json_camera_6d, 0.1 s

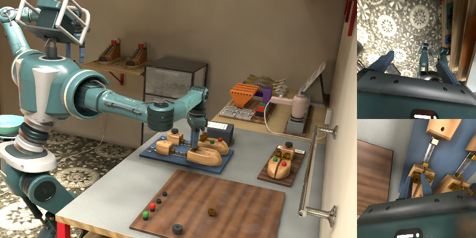R 62 100 1690, -8 94 32, -19 -33 92, 23. L -502 -295 2020, -7 94 32, 69 28 -66, 110. Base. Camera 728, 7 -94 -32
{"right": {"position": [0.062, 0.100, 1.690], "rotation": [-0.978, -0.012, -0.210, -0.194, -0.328, 0.924], "gripper": 0.023}, "left": {"position": [-0.502, -0.295, 2.020], "rotation": [0.716, -0.177, 0.675, 0.694, 0.281, -0.663], "gripper": 0.110}, "base": [0.000, 0.000, 0.000]}

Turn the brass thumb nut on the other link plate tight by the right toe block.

{"right": {"position": [0.062, 0.100, 1.689], "rotation": [-0.957, -0.158, 0.242, 0.279, -0.285, 0.917], "gripper": 0.018}, "left": {"position": [-0.502, -0.295, 2.020], "rotation": [0.716, -0.177, 0.675, 0.694, 0.281, -0.663], "gripper": 0.110}, "base": [0.000, 0.000, 0.000]}
